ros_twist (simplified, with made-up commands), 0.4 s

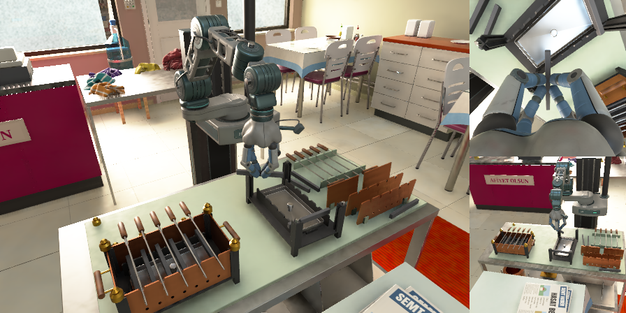R 531 -154 162, 0 -1 -100, 10 -100 1, 13, tips 0 -16 156, 16 0 157, 0 16 156, -16 0 156. Base. Camera 1155 -561 623, -78 40 -49, 48 88 -3

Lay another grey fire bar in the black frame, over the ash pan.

twist: {linear: {x: -0.035, y: 0.128, z: 0.000}, angular: {x: -0.01, y: 0.01, z: 1.21}}
gripper: {position: 0.000}
thumb: {thumb_x: 0.000, thumb_y: 0.000, thumb_z: 0.000}
index: {index_x: 0.000, index_y: 0.000, index_z: 0.000}
middle: {middle_x: 0.000, middle_y: 0.000, middle_z: 0.000}
ring: {ring_x: 0.000, ring_y: 0.000, ring_z: 0.000}
cmd_vel: {linear: {x: 0.000, y: 0.000}, angular: {z: 0.000}}
